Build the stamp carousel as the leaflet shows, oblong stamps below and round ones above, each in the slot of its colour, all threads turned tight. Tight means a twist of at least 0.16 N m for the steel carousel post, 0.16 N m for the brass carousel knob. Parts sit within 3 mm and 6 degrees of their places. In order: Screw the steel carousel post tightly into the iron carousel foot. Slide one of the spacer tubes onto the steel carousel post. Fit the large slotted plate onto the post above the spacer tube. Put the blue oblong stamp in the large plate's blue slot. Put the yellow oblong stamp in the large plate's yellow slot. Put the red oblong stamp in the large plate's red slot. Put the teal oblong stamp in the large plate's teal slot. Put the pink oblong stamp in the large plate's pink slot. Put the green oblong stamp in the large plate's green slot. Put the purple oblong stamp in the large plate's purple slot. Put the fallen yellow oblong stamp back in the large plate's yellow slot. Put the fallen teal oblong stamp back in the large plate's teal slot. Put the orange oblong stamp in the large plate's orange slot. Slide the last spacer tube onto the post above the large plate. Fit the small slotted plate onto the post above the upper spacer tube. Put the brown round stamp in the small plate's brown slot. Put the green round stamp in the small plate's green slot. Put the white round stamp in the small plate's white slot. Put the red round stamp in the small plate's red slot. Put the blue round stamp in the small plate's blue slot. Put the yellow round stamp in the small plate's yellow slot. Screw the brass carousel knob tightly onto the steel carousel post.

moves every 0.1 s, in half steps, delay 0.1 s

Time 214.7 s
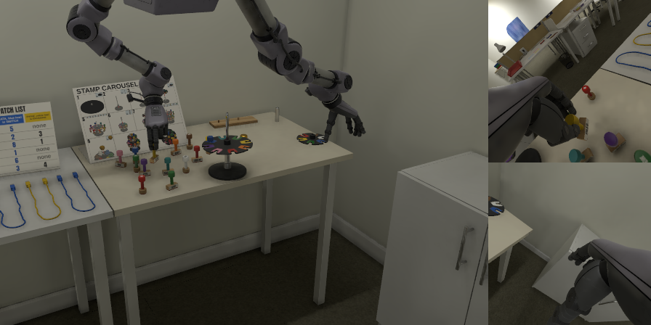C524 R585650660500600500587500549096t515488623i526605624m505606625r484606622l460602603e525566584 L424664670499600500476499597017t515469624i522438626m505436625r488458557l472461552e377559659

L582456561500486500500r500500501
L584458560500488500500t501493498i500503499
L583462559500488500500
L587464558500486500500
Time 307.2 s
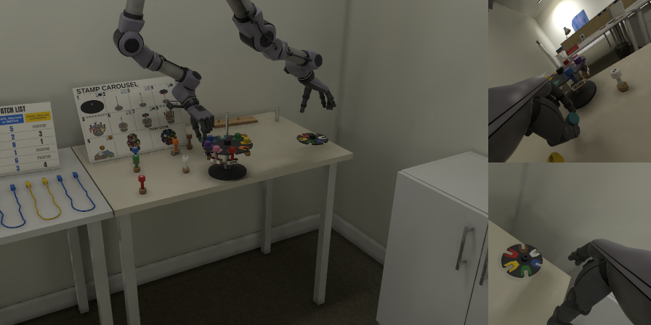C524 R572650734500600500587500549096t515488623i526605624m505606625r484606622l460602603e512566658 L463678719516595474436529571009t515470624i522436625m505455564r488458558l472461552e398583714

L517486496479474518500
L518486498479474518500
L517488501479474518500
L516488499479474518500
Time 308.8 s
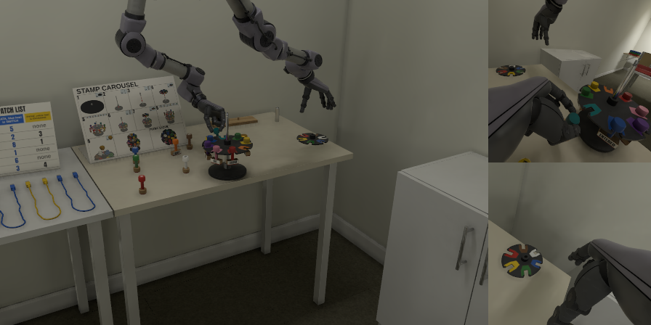C524 R572650734500600500587500549096t515488623i526605624m505606625r484606622l460602603e512566658 L476667716507566425400500490009t515470625i522436626m505455564r488457558l472461552e400583715

L512490497479474518500
L511490498481480515500
L509492499486486511500
L504496500494492506500
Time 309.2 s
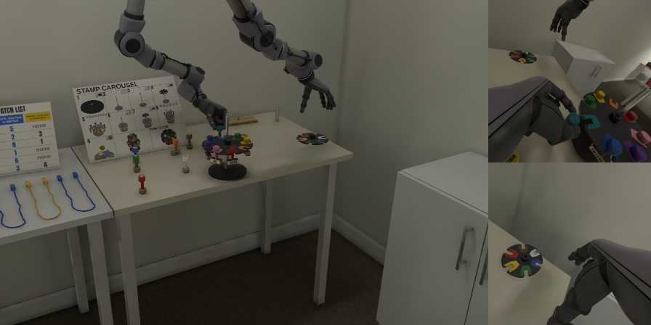C524 R572650734500600500587500549096t515488623i526605624m505606625r484606622l460602603e512566658 L479664715513555418404485475009t515470625i522436626m505455564r488457558l472461552e399583713

L500500500498496501500
L500500500
hold
L501500497500502500500
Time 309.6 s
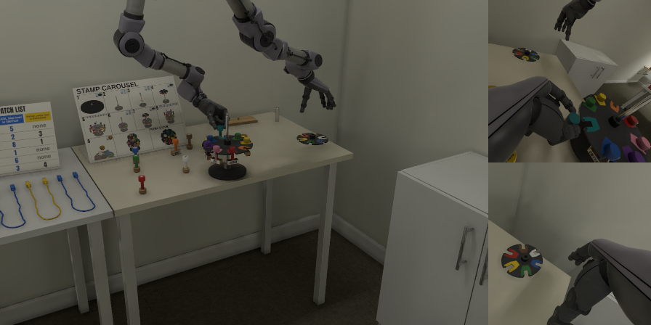C524 R572650734500600500587500549096t515488623i526605624m505606625r484606622l460602603e512566658 L479664715514554417405483473009t515470625i522436626m505455564r488457558l472461552e399583713

L503502486506506501500
L507502474508510502500
L510502467507510500500
L508502471
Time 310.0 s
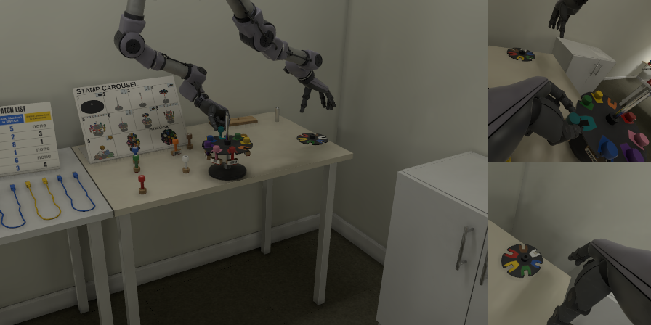C524 R572650734500600500587500549096t515488623i526605624m505606625r484606622l460602603e512566658 L480665711510557419404484477009t515470625i522436626m505455564r488457558l472461552e400583710

L505502475
L505502475500502500500
L508502476
L508502479
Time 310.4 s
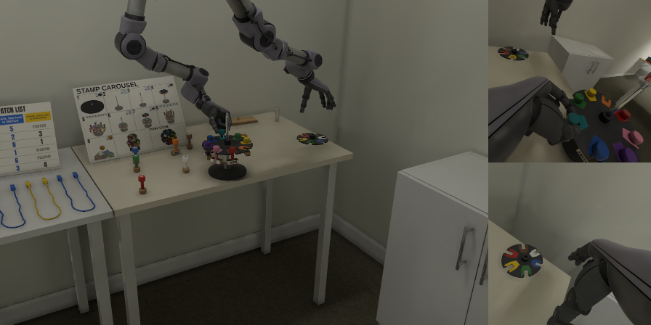C524 R572650734500600500587500549096t515488623i526605624m505606625r484606622l460602603e512566658 L481665705508558419404484479009t515470625i522436626m505455564r488457558l472461552e402584705

L505506485
L502508492
L501506497
Lt501495498i499506498
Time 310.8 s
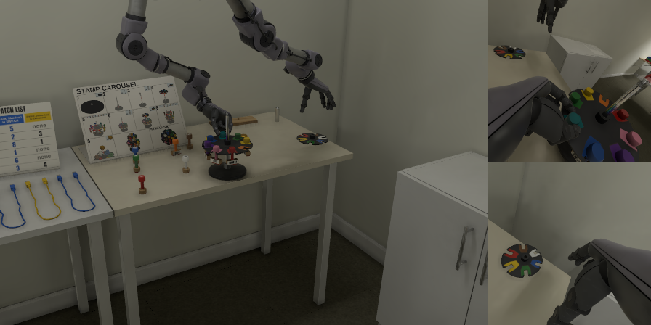C524 R572650734500600500587500549096t515488623i526605624m505606625r484606622l460602603e512566658 L482666703508558419404484479009t515470625i522436626m505455564r488457558l472461552e403584702

Lt501498500i500502500
Lt500501500i500499500
hold
Lt500501500i500499500
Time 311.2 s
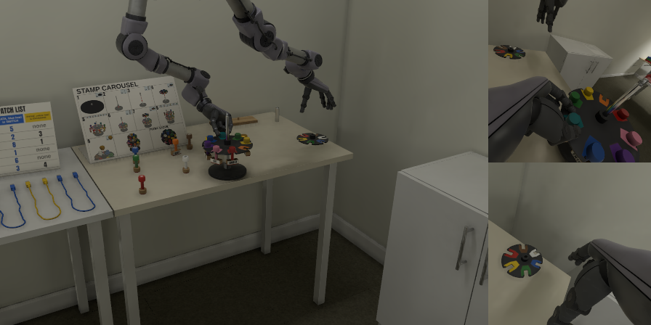C524 R572650734500600500587500549096t515488623i526605624m505606625r484606622l460602603e512566658 L482666702508558419404484479011t515471625i522435626m505455564r488457558l472461552e403584702

Lt500501500i500499500
Lt500503500i500497500
Lt500506500i500495500m500501503r500501502l500501502
Lm500501505r500501505l500501504
Lt500503500i500498500m500500506r500502506l500502505
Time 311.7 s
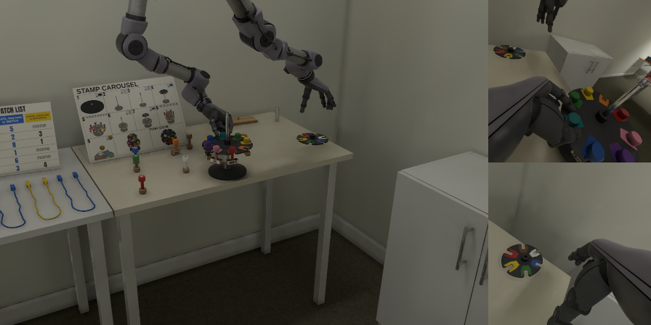C524 R572650734500600500587500549096t515488623i526605624m505606625r484606622l460602603e512566658 L482666702508558419404484479017t515475625i522431626m505456566r488458558l473461553e403584702

Lm500500506r500501505l500501505
Lm500500505r500501504
Ll500500502
Ll500500501
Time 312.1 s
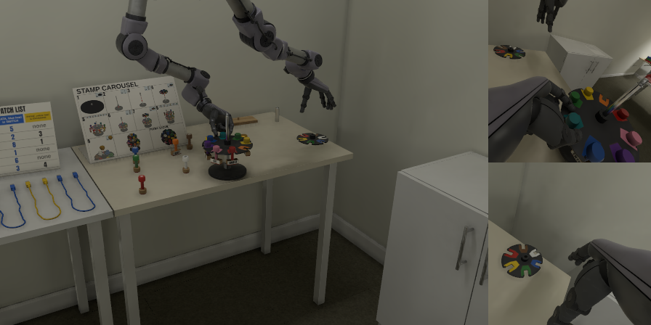C524 R572650734500600500587500549096t515488623i526605624m505606625r484606622l460602603e512566658 L482666702508558419404484479019t515477625i523430626m505456574r489460565l473463559e403584702

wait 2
L499486517
L497472535
L492468555
L498472556
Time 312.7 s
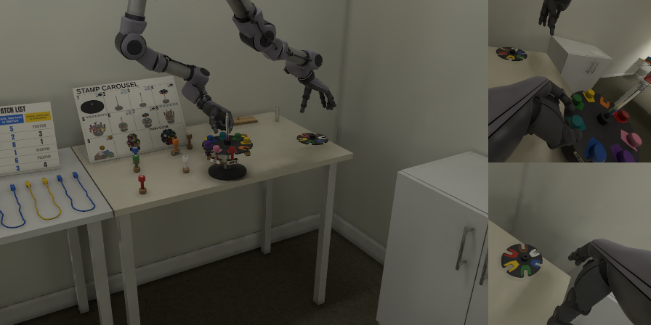C524 R572650734500600500587500549096t515488623i526605624m505606625r484606622l460602603e512566658 L482663706508558419404484479019t515477625i523430626m505456574r489460566l473463559e401584704

L532482534500506500500
L568494502500512500500
L578502481500512500500
L563504476500510500500
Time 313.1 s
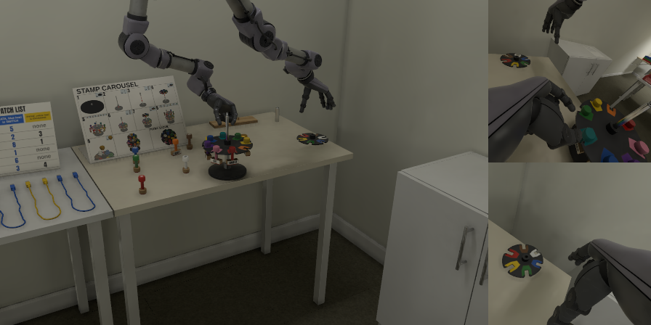C524 R572650734500600500587500549096t515488623i526605624m505606625r484606622l460602603e512566658 L488660713505558419403484483019t515477625i523430626m505456574r489460566l473463559e406585710

L534504486
hold
hold
hold
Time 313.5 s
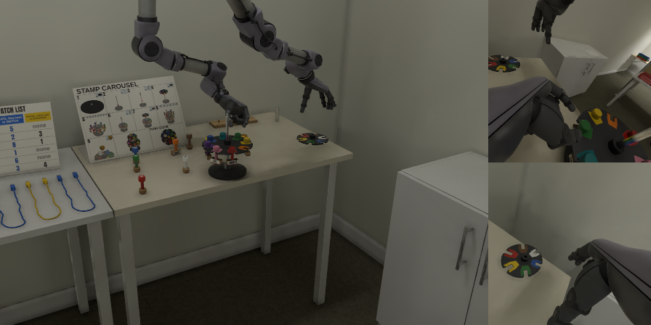C524 R572650734500600500587500549096t515488623i526605624m505606625r484606622l460602603e512566658 L496660710501558419402484487019t515477625i523430626m505456574r489460566l473463559e416586708

L501510483
L502520466
L500522462
L500518474
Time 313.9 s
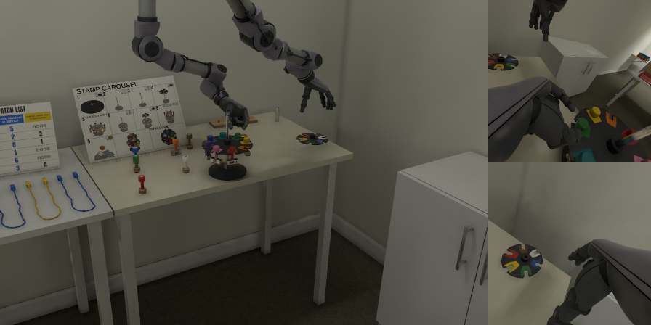C524 R572650734500600500587500549096t515488623i526605624m505606625r484606622l460602603e512566658 L496662706501558419402484487019t515477625i523430626m505456574r489460566l473463559e416586706

L500516481
L501514483
hold
L501502497
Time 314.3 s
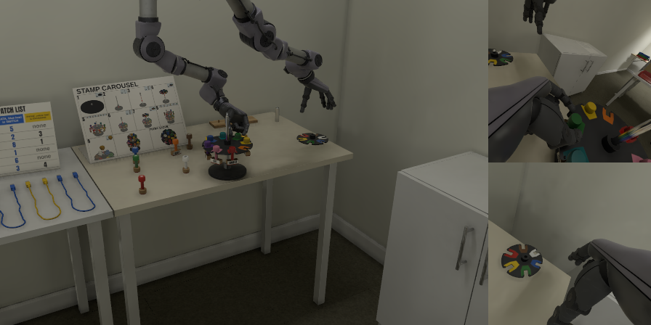C524 R572650734500600500587500549096t515488623i526605624m505606625r484606622l460602603e512566658 L496666701501558419402484487019t515477625i523430626m505456574r489460566l473463559e418586703

hold
Lt500495500i500505500
Lt500493500i499506500
Li499507500
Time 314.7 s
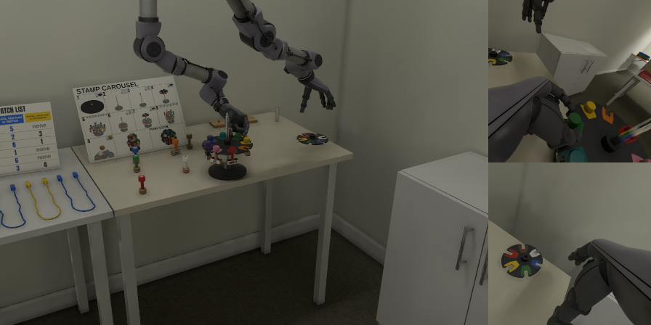C524 R572650734500600500587500549096t515488623i526605624m505606625r484606622l460602603e512566658 L496666701501558419402484487018t515476625i522431626m505456574r489460566l473463559e418586703

Lt500494499i499507499
Lt500497499i500502499
Lt501495498i500506498
Lt501493498i499507498m500500497r500500497l500500498
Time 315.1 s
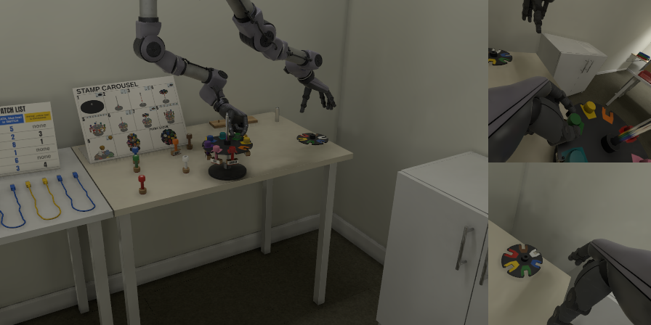C524 R572650734500600500587500549096t515488623i526605624m505606625r484606622l460602603e512566658 L496666701501558419402484487010t515471625i522436626m505456574r489460566l473463559e418586703

hold
L500500500500504500500m500500497r500500497l500500497
L503500501500512500500m500500497r500500497
L506500501500522500500m500500497l500500498
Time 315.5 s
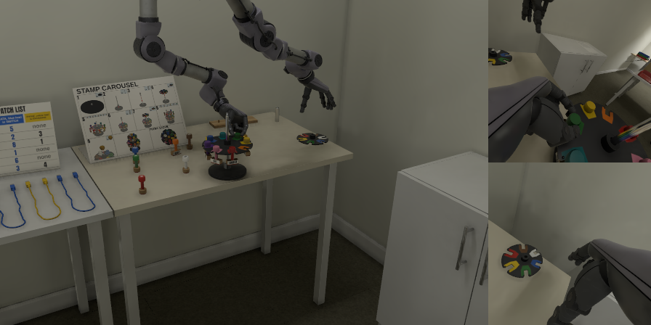C524 R572650734500600500587500549096t515488623i526605624m505606625r484606622l460602603e512566658 L496666701501558419402484488009t514471624i522437626m505456571r489460563l473463557e419586703

L507498500500528500500
L507498500500532500500m500500497r500499498l500499498
L504500500500532500500
L506500501500530500500
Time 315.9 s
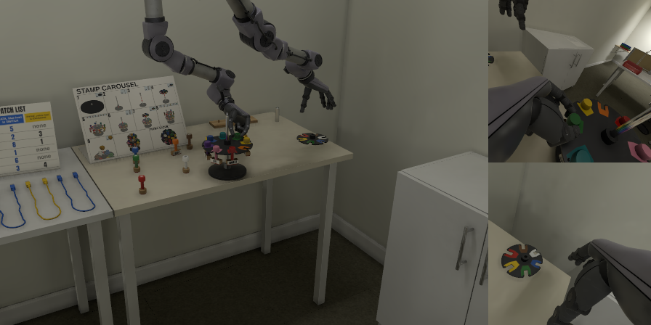C524 R572650734500600500587500549096t515488623i526605624m505606625r484606622l460602603e512566658 L497666701485558420402484507009t514471624i522437626m505456568r489460560l473462555e427587707

L504500500501522502500
L504500500500516500500
hold
hold
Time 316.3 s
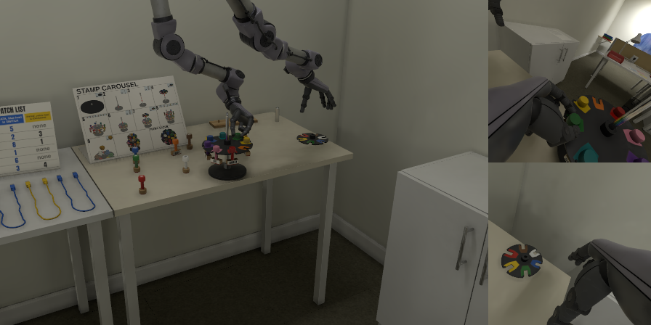C524 R572650734500600500587500549096t515488623i526605624m505606625r484606622l460602603e512566658 L497666701472558424404484523009t514471624i522437626m505456566r488459559l473462554e435586711

hold
hold
Lt501496499i499505498l500499500
Lt501499500i500502500
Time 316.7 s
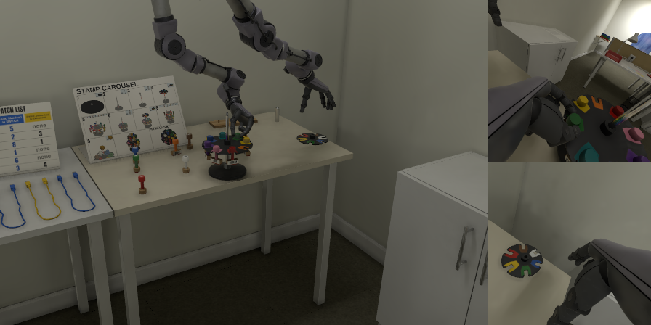C524 R572650734500600500587500549096t515488623i526605624m505606625r484606622l460602603e512566658 L497666701471558424404484524009t514471624i522437626m505456566r488459559l473462554e436586711

Lt500501500i500499500l500501500
Ll500501500
Lt500501500i500499500
Lt500501500i500499500
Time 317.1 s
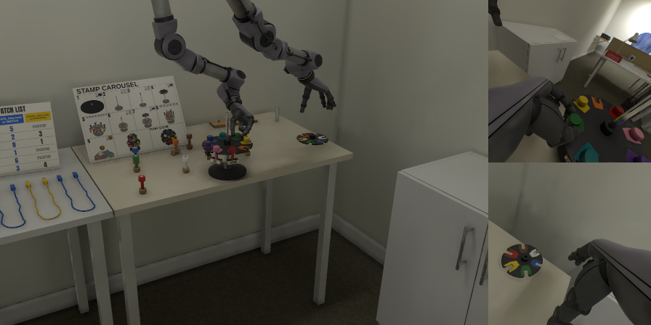C524 R572650734500600500587500549096t515488623i526605624m505606625r484606622l460602603e512566658 L497666701471558424404484524012t514473624i522435626m505456566r488459559l473462554e436586711

Lt500503500i500497500
Lt500505500i500495500m500500502r500501502l500500502
Lt500504500m500501505r500501504l500500503
Lm500500506r500501505l500500504
Lm500500505r500500504l500500503
Lm500500503r500500503l500500503
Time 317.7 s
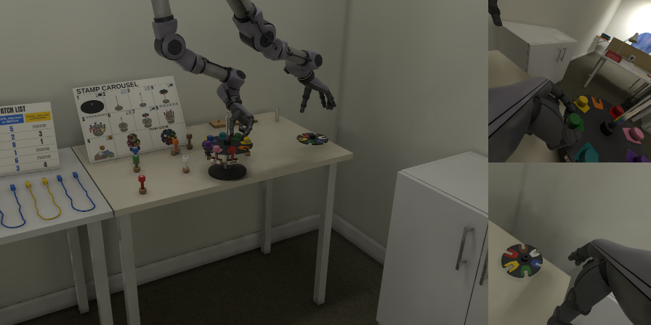C524 R572650734500600500587500549096t515488623i526605624m505606625r484606622l460602603e512566658 L497666701471558424404484524018t514477624i522430626m505457571r489460563l473462557e436586711

Lt501500500m500500502
hold
hold
L505488516
L511474531
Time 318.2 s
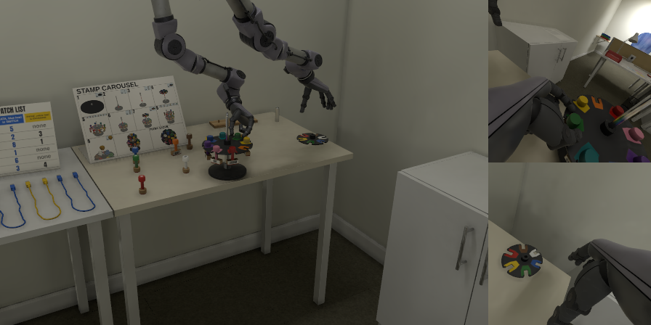C524 R572650734500600500587500549096t515488623i526605624m505606625r484606622l460602603e512566658 L497666701471558424404484524019t515477624i523430626m505456574r489460566l473462560e436586711

L517468546
L519470552501498502500
L506480553504488502500
L490486551507476503500
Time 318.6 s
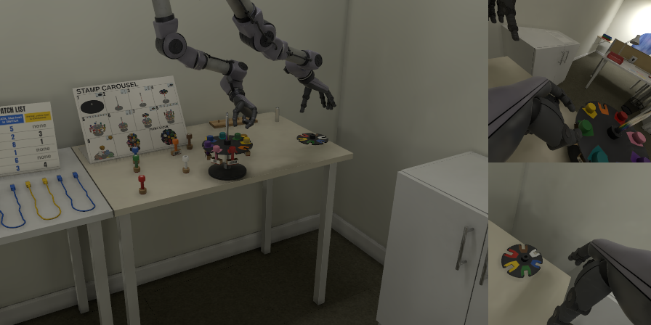C524 R572650734500600500587500549096t515488623i526605624m505606625r484606622l460602603e512566658 L501660711472559424404483522019t515477624i523430626m505456574r489460566l473462560e436586715

L474494545509468504500
L471496540510466505500
L468498539510464505500
L470498538510464505500
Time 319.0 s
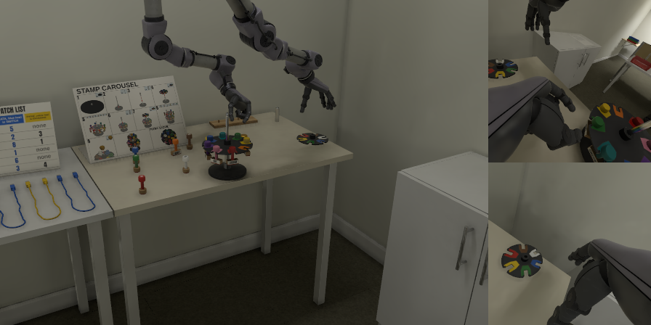C524 R572650734500600500587500549096t515488623i526605624m505606625r484606622l460602603e512566658 L497659721488564424402479499019t515477624i523430626m505456574r489460566l473462560e423587716

L468498539510464505500
L467496538510464505500
L469496537512464504500
L470498536511464502500
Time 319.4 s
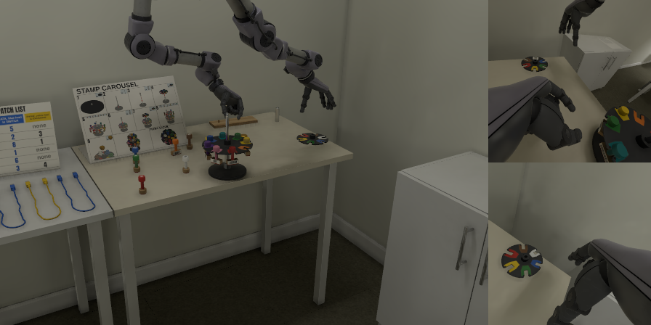C524 R572650734500600500587500549096t515488623i526605624m505606625r484606622l460602603e512566658 L490658730505569428407477471019t515477624i523430626m505456574r489460566l473462560e408585715

L469498537509464504500
L469498537510466505500
L472498537510466505500
L472498537510464505500
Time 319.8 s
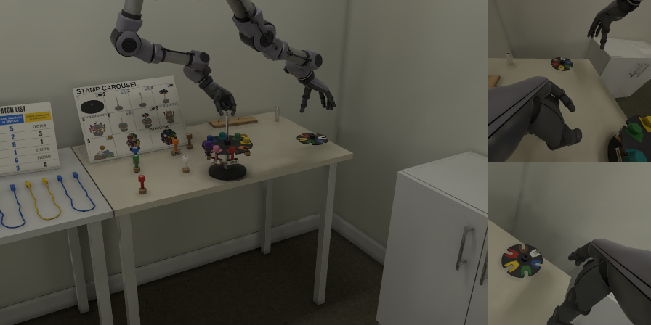C524 R572650734500600500587500549096t515488623i526605624m505606625r484606622l460602603e512566658 L485658738521575437419478446019t515477624i523430626m505456574r489460566l473462560e396582712

L470498536512464504500
L472498534512464504500
L472498534510464505500
L472498534510466505500
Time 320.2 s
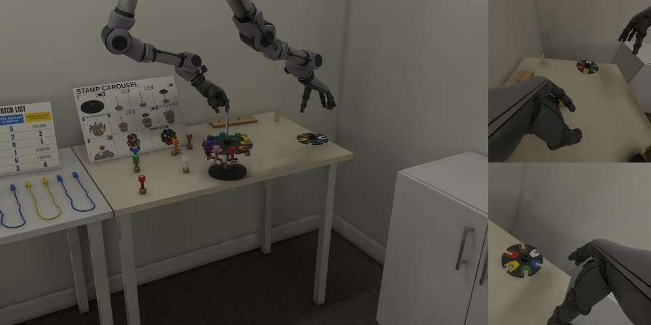C524 R572650734500600500587500549096t515488623i526605624m505606625r484606622l460602603e512566658 L480657745532580449434480428019t515477624i523430626m505456574r489460566l473462560e389580707

L477498527509472504500
L484500520507478503500
L492500510504488502500
hold
